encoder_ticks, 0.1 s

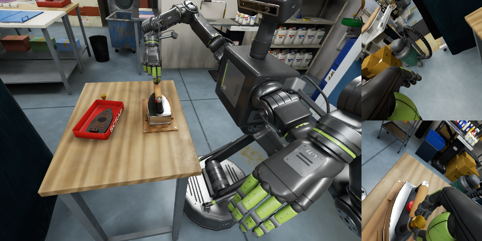R joints 136 52 -127 110 -38 56 132, 396 -153 1014, 0 0 -100, 8 100 0, 19, tips 15 30 124, 24 64 125, 7 64 125, -10 43 56, -22 42 51. L joints -25 77 85 120 87 -115 27, 270 479 1099, 1 0 -100, -97 -26 -1, 96, tips 15 12 123, 21 -106 124, 4 -106 125, -13 -107 122, -28 -104 102. Torso joints 336. Base. Camera 462 596 1406, -20 -73 -65, -98 20 6
3601,2645,597,3303,1619,2682,3552,19,15,30,124,24,64,125,7,64,125,-10,43,56,-22,42,51,1763,2924,3010,3413,3033,740,2352,96,15,12,123,21,-106,124,4,-106,125,-13,-107,122,-28,-104,102,336,0,0,2048

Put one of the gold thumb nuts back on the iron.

3597,2645,601,3302,1621,2687,3544,4,16,35,123,23,62,125,6,61,124,-10,43,56,-22,41,51,1763,2924,3010,3413,3034,740,2352,96,15,12,123,21,-106,124,4,-106,125,-13,-107,122,-28,-104,102,336,0,0,2048
